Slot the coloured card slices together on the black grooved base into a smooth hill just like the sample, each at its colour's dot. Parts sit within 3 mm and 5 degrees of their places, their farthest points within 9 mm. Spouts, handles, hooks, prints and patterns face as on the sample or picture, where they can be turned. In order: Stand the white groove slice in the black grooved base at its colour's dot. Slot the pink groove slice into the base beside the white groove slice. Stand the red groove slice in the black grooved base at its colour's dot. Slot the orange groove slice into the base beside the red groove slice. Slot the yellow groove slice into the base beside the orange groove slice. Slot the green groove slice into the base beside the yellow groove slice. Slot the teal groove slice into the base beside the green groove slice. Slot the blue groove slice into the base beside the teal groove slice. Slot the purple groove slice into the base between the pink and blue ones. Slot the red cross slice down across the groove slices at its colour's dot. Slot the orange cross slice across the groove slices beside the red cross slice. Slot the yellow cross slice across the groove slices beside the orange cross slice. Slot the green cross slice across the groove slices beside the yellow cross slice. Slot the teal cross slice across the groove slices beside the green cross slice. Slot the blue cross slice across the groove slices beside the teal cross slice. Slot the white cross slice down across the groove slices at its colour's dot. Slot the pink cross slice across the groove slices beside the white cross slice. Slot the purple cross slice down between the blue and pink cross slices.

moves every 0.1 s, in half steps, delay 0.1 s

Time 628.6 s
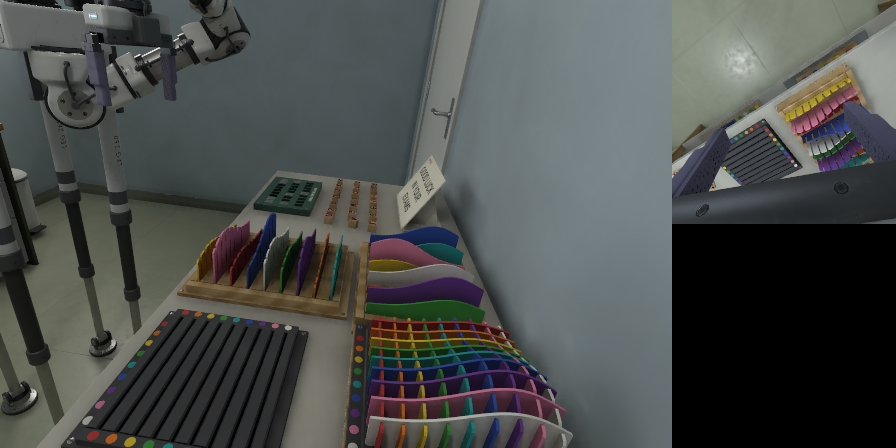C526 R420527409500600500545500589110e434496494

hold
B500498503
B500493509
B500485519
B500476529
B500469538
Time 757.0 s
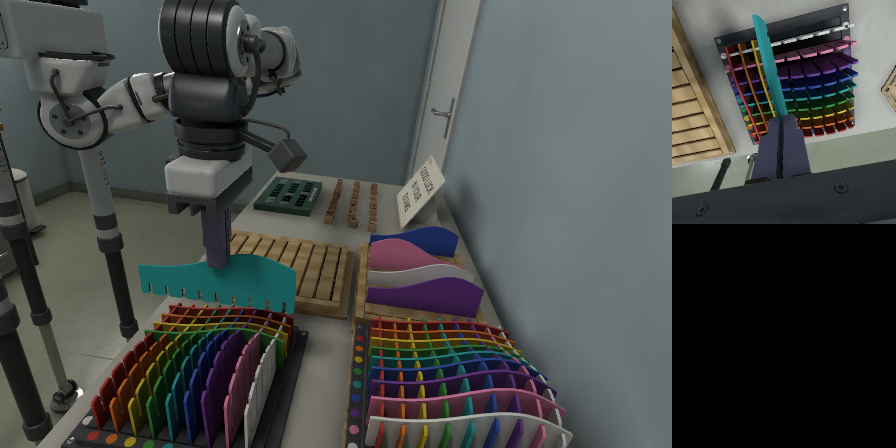C526 R469560343501600500489500401002e471508433

R493518495
R500506500
hold
hold
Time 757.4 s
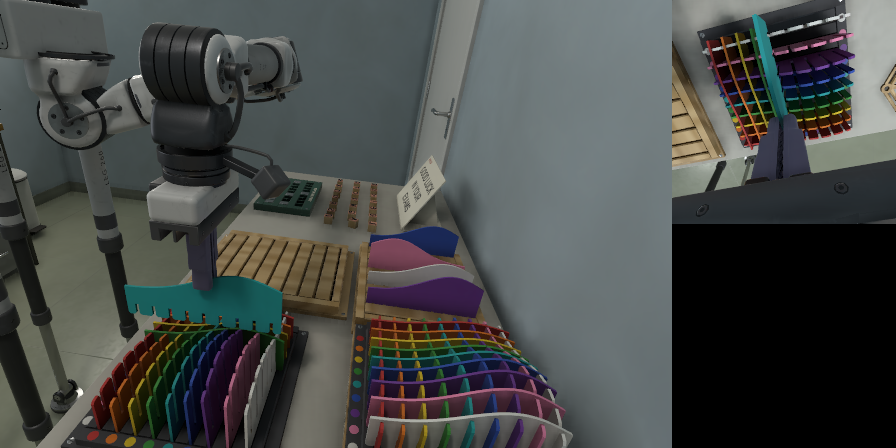C526 R466565341500600500489500401002e471510432

hold
hold
R498512499
R496526501
R496544501
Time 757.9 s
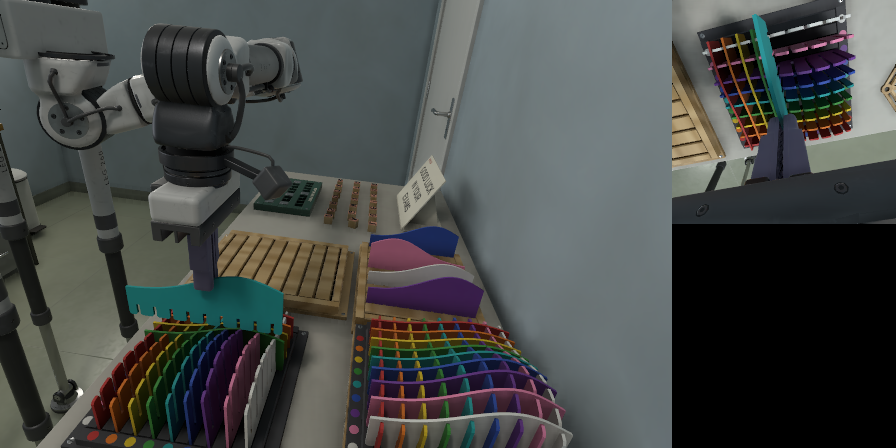C526 R466566341500600500489500401002e472511432

R497554501
R498562499
R500562500
R500548500
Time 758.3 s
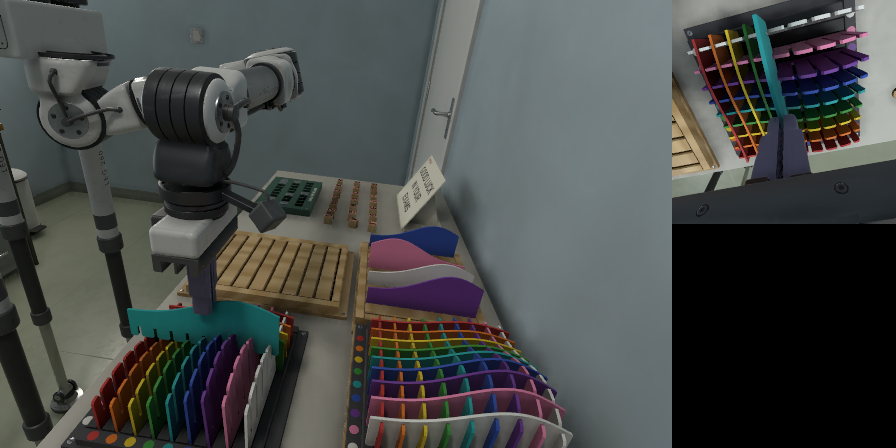C526 R466575341500600500489500401002e473514432

R500532500
R500516500
R502508501
R502506501
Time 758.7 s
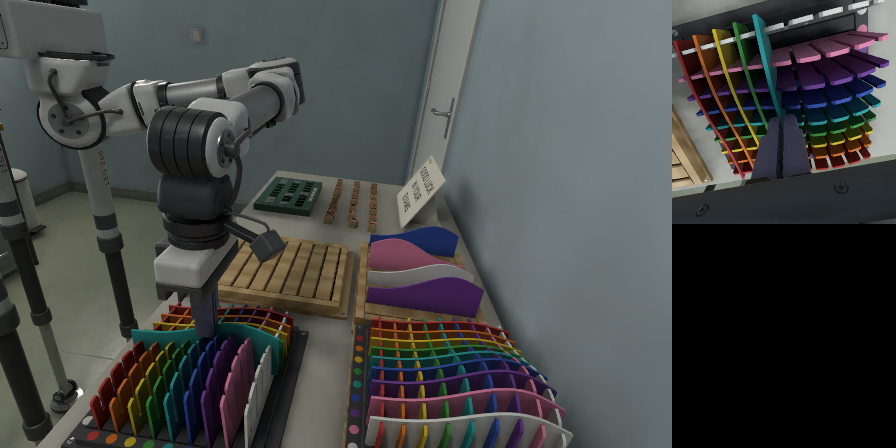C526 R466582341500600500489500401002e474518431

R502506501
R502504501
R502502501
hold
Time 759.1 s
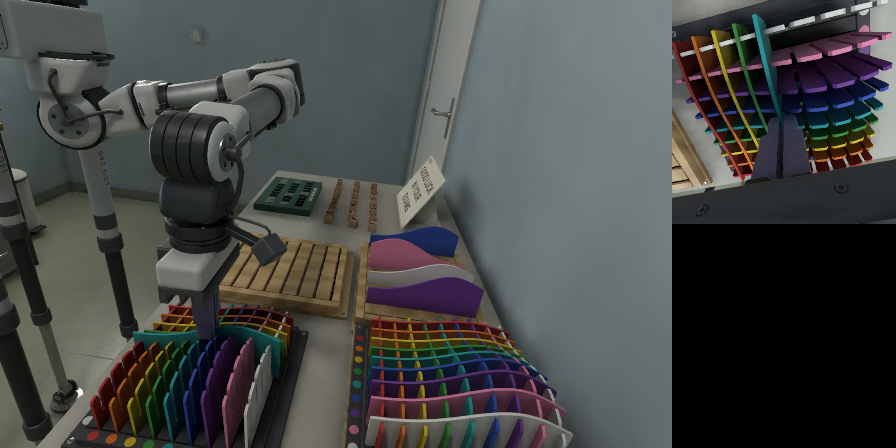C526 R467583341500600500489500401002e474518431

hold
R502500501500502500510
hold
hold
R499500497500500500500
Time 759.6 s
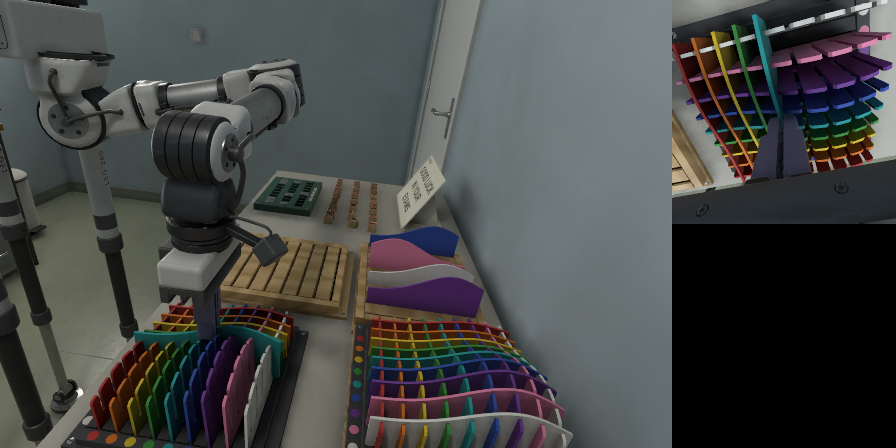C526 R467583341500600500488500401007e474518432

R498496495
R497486497
R496480501
R494480504
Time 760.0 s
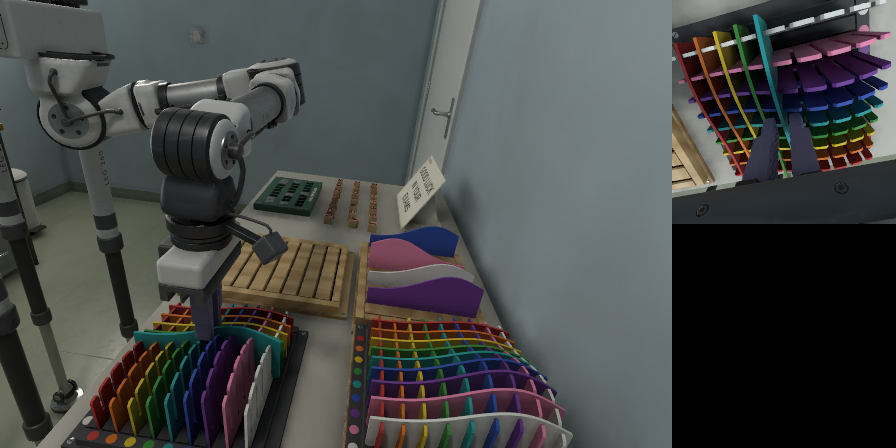C526 R466581341500600500488500401012e473517432

R495486509500498500500
R497496514
R501508515
R504520508
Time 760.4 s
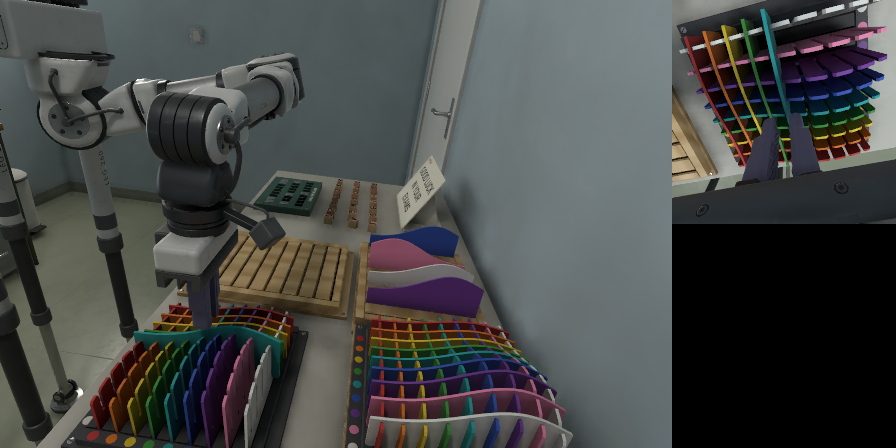C526 R466579343500600500489500401012e473516434

R502524501
R501522498
R502516501
R502512501
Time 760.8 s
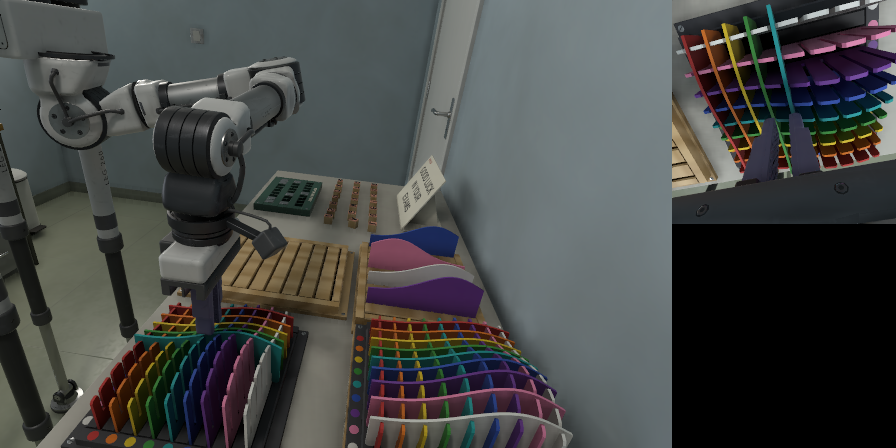C526 R466583344500600500489500401012e473518434

R504510501
hold
hold
R504494501
R507476505
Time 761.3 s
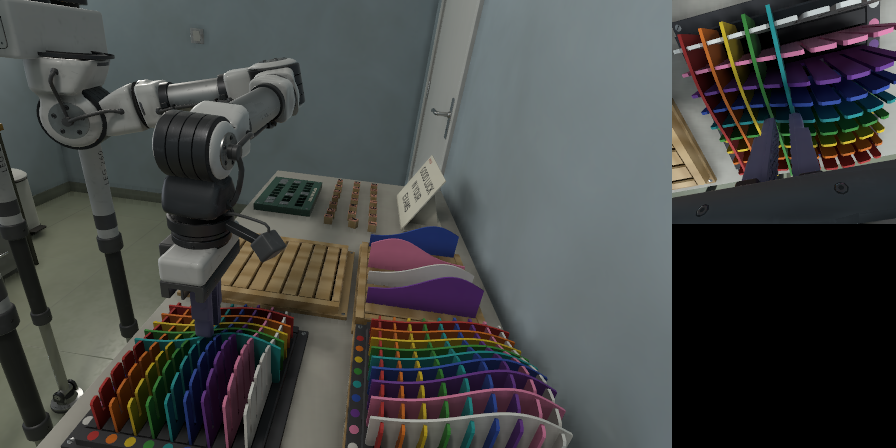C526 R466584344500600500489500401012e473518434

R516456514
R528444529
R551452552e489490555
R573468575
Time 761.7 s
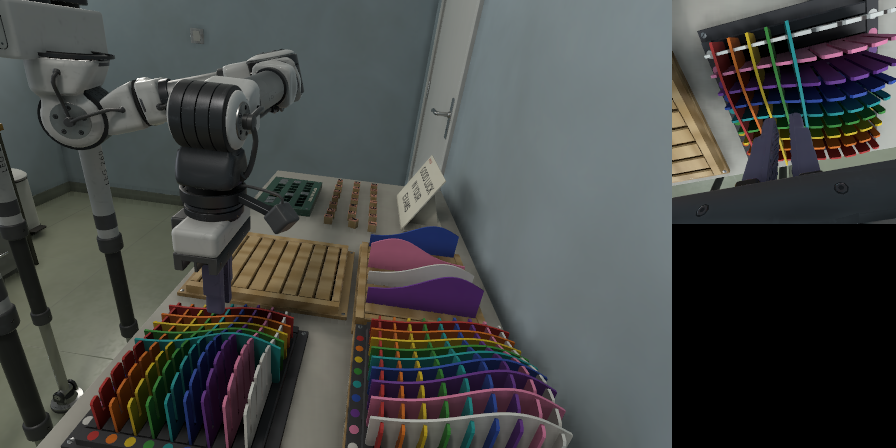C526 R470575348500600500489500401012e472515437

R585486588500500500500
R587494590
R588500593
R588502593
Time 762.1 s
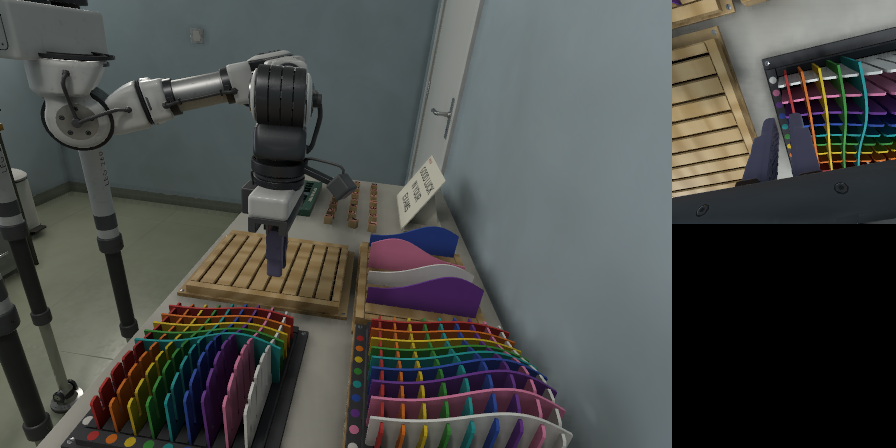C526 R489572367500600500489500401012e468516456

R588502593
R589502591
R589502591
R589502591
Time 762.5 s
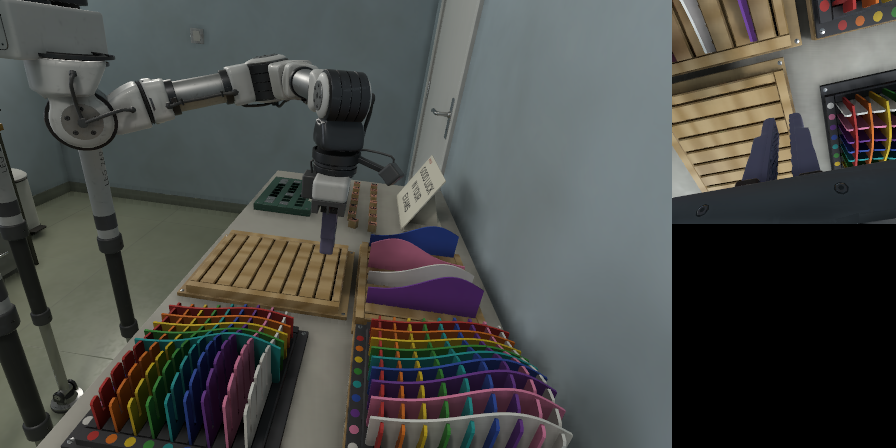C526 R504572383500600500489500401012e465517464

R588502593
R588502593
R588502593
R587500590
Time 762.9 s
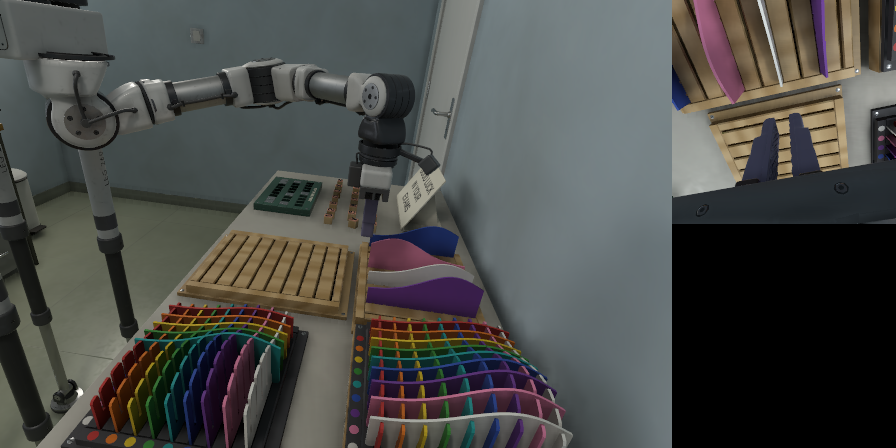C526 R522572402500600500489500401012e462520470

R587500590
R587504590
R587510590
R584518585
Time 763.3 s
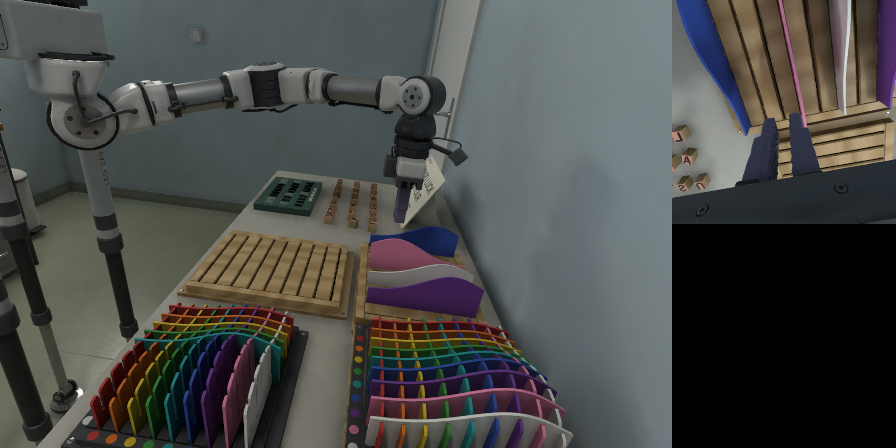C526 R542573422501600500489500401012e464522468

R569534569
R550550550
R527556525
R512550508
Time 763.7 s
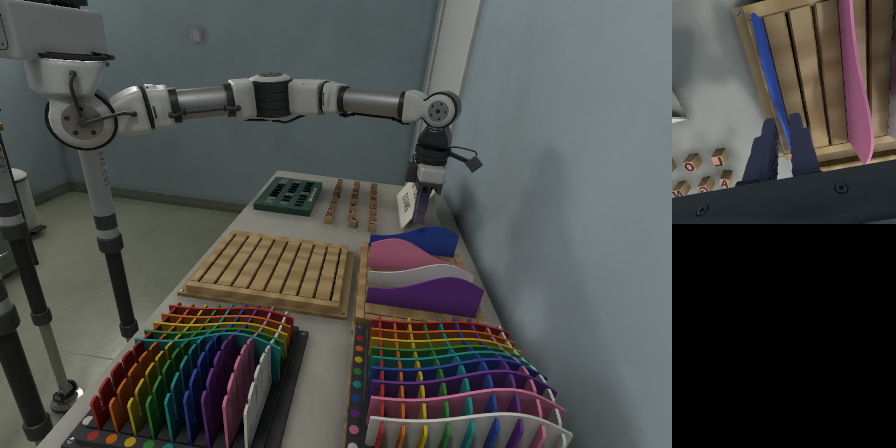C526 R553581434501600500489500401012e467528464

R502534501
R500518500498500499500
hold
hold
